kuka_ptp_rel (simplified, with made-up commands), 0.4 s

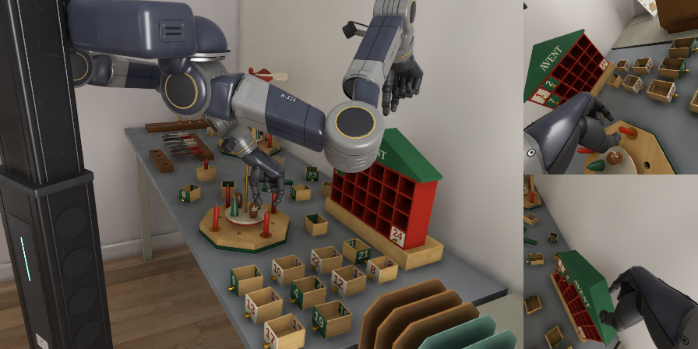R joints 75 82 -49 87 75 -92 3, 483 -451 372, 0 0 -100, 100 0 0, 22, tips 15 21 124, 15 73 126, 7 43 74, -10 40 66, -21 39 59. L joints -14 78 -100 91 45 -57 59, 313 -229 126, 0 -1 -100, -50 86 -1, 13, tips 15 -27 125, 15 -66 125, 6 -44 74, -10 -40 66, -21 -39 59. Torso joints 580. Base. Camera -473 -745 568, 77 52 -37, 57 -82 4

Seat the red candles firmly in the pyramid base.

R: PTP_REL {A1 -0.02, A2 0.02, A3 0.00, A4 0.03, A5 -0.01, A6 -0.01, A7 0.05}
R: GRIP(22.5)
L: PTP_REL {A1 -0.24, A2 -1.27, A3 -0.59, A4 -1.00, A5 -0.87, A6 0.86, A7 -0.29}
L: GRIP(9.5)
L: SET_thumb({thumb_x 0.3, thumb_y -3.4, thumb_z -0.5})
L: SET_index({index_x 0.5, index_y 2.1, index_z -0.5})
